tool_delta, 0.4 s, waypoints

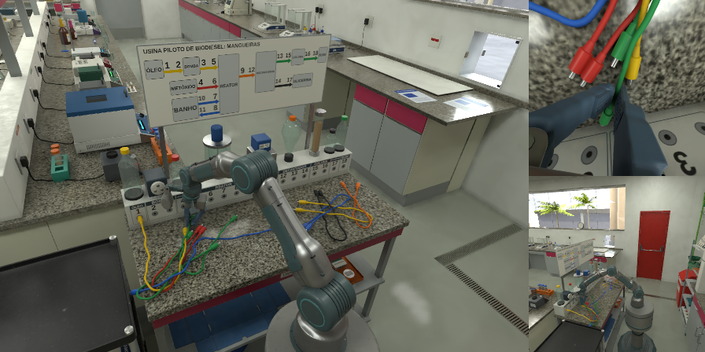R -270 944 1059, -14 99 6, -99 -14 0, 6. Base. Camera 962, 2 55 83, 100 -4 0

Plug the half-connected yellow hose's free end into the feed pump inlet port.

R503504483500500497494 B500500500
